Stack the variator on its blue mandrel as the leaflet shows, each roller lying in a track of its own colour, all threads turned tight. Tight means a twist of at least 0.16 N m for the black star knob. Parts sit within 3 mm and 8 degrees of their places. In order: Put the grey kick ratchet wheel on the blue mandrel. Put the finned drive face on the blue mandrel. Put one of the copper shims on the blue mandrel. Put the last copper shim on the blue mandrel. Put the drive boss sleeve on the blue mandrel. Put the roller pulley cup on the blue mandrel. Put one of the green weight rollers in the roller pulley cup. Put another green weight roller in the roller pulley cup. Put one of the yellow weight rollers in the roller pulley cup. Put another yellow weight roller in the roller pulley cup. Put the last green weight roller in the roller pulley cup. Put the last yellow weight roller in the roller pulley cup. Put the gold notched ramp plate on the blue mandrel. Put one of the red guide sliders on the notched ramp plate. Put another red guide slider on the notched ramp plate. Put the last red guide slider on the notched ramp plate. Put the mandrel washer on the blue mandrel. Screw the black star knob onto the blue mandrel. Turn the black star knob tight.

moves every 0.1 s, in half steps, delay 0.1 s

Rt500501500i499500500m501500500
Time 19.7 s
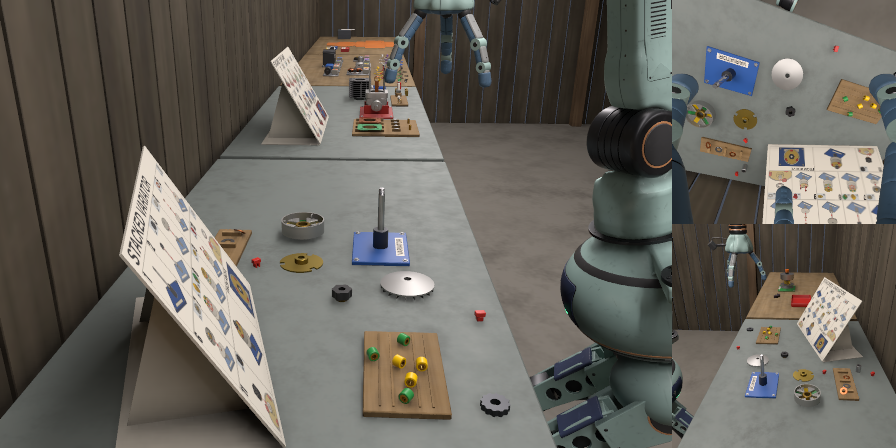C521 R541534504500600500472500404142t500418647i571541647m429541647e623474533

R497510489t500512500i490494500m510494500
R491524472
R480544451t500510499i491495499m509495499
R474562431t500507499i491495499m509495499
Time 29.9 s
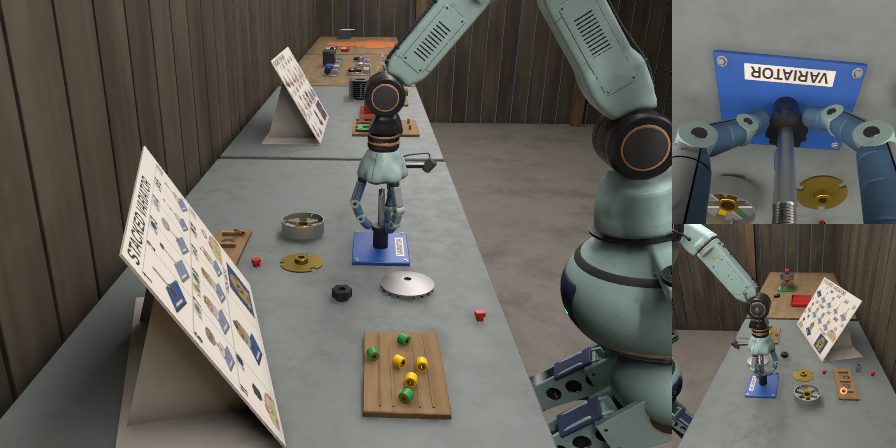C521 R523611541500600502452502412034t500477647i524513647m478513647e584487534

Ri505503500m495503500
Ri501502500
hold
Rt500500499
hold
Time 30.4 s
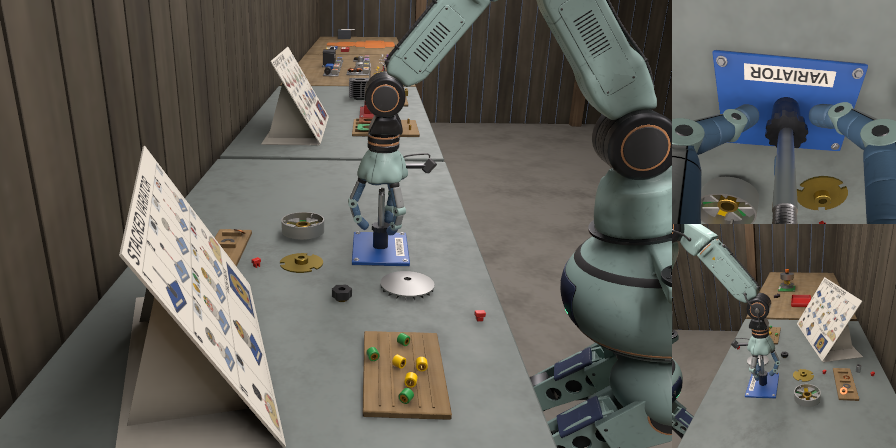C521 R523611541500600502452502412048t500468646i528516647m472516647e584487534

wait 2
R500478500t500494500i505503500m495503500
R500454500t500482500i516509500m485509500
R500428500t500472500i525514500m475514500
R500412500m480512500
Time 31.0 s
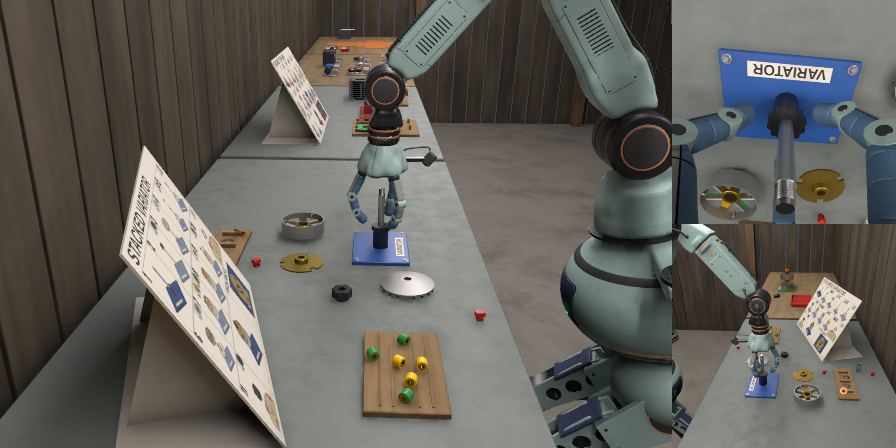C521 R523607541500600502452501412061t500461646i533519647m467519647e587486534

R501408499
R501414493
R505442477499500499500
R509470459
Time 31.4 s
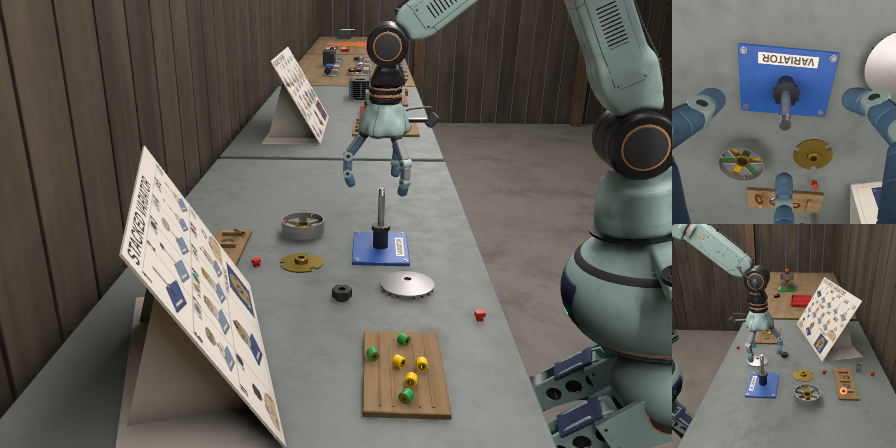C521 R523587540499600502452501412105t500439646i553530647m448530647e598480532

R513502435499498499500
R519526413499496499500
R522542402
R523550398497496500500
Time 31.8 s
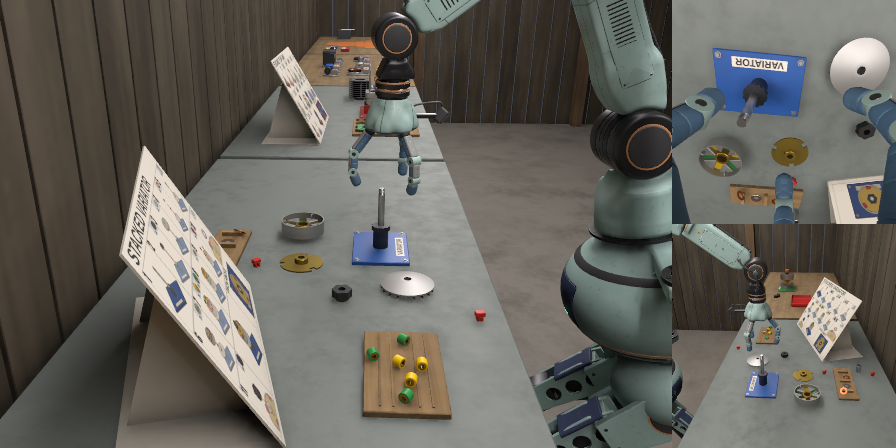C521 R526586527500600501454501411106t500439646i553531647m447531647e600479530

R522556402
R521562409497498500500
R514570430497498500500
R509570459
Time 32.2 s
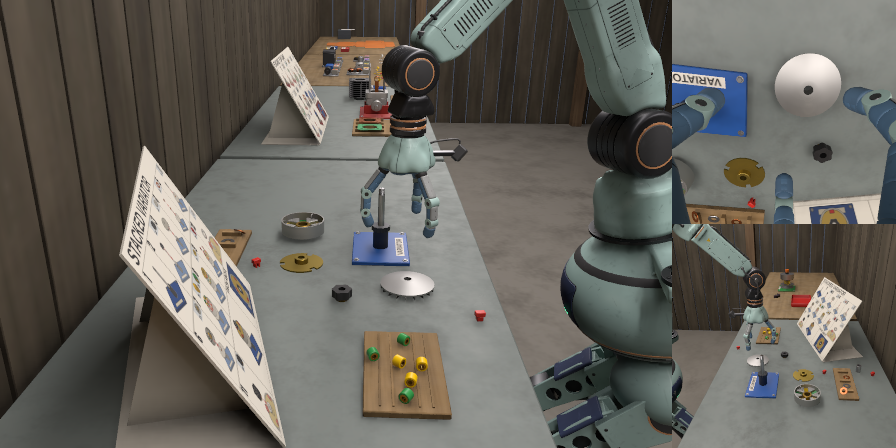C521 R530598505500600501455501411106t500439646i553531647m447531647e595481525

R504556482499498501500
R503538494
R501520499
hold
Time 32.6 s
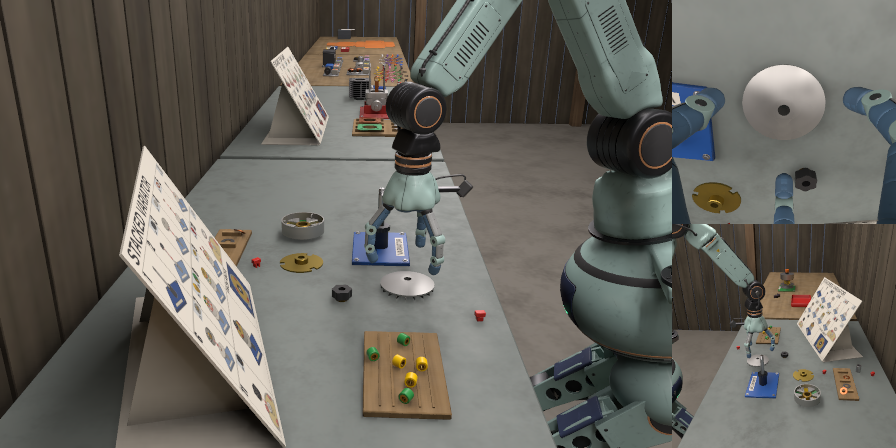C521 R532610499500600500456500410106t500439646i553531647m447531647e588485521

R499500501
hold
R500502500
R500516500
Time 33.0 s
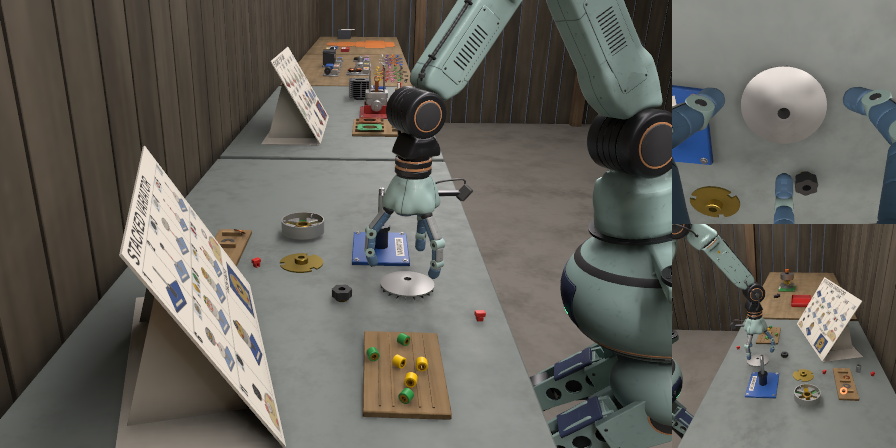C521 R531611499500600500456500410106t500439646i553531647m447531647e587485521

R499534501
R497542500
R499540499
R500532500
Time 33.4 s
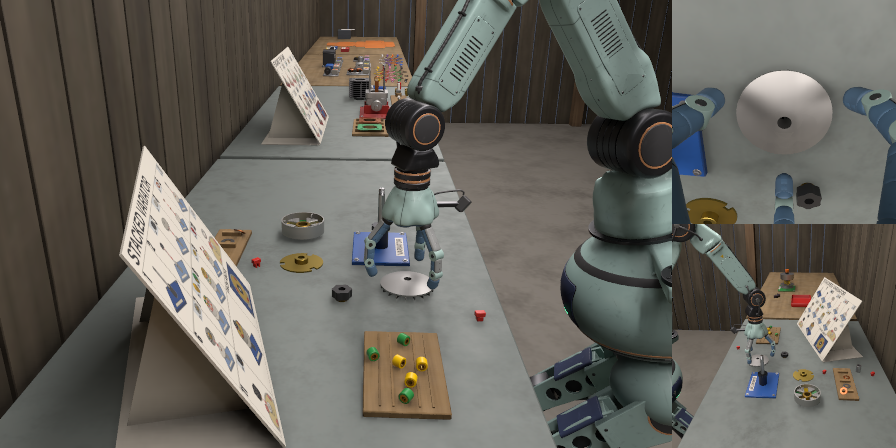C521 R531617499500600500456500410106t500439646i553531647m447531647e583488520

R501522501
R501512501
R500504500
hold
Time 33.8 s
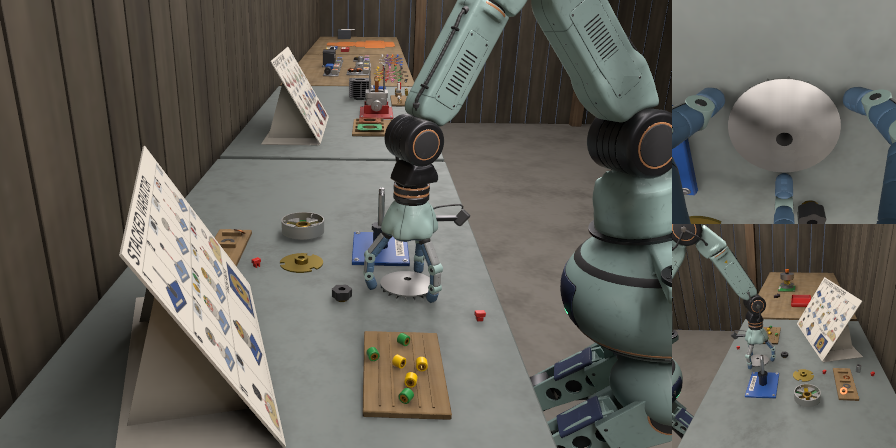C521 R531623499500600500456500410106t500439646i553530647m447531647e580490519

hold
Rt500508501i496498500m504498500
hold
Rt500506500m504498500
Rt500500499i496498500m504498500
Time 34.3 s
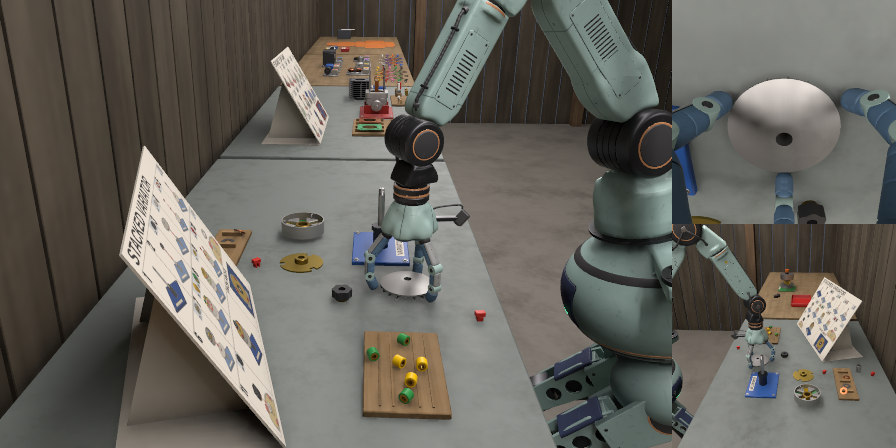C521 R531623499500600500456500410097t500446647i551529647m450529647e580490519

Rt500495500i496498500m504498500
Ri496498500m504497500
Rt500496500i496498500m504497500
Ri496498500m504497500
Ri496498500m499500500
Rt500505500m503498500
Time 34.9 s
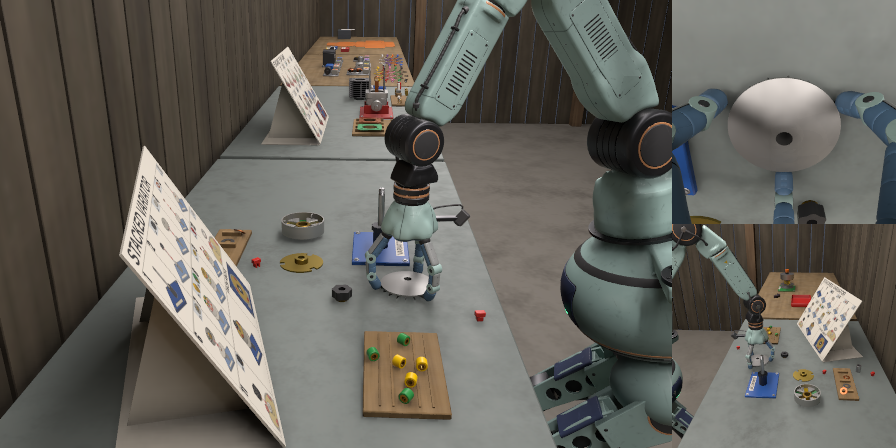C521 R531623499500600500456500410095t500441647i547527647m454526647e580490519

Rt500509500i492496500m508496500
Rt500509500i491495500m510495500
Rt500508499i491494499m510495499
Rt500507500i491495499
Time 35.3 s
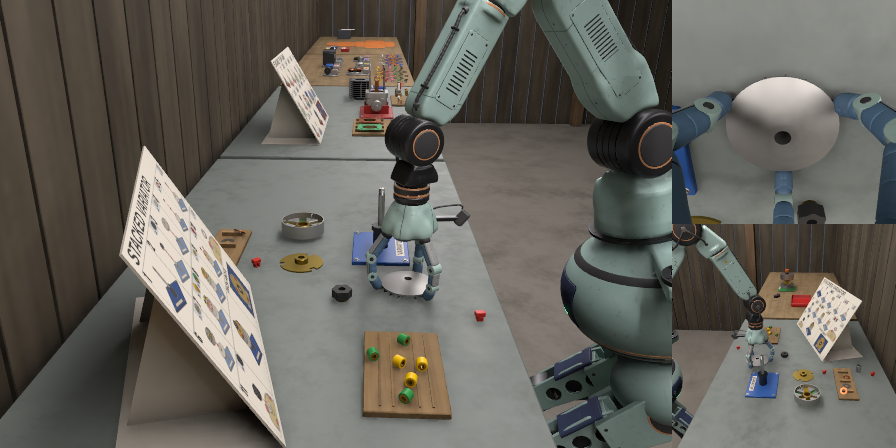C521 R531623499500600500456500410090t500445647i545526647m455525647e580490519

hold
hold
R500482500
R499460501
R492432512
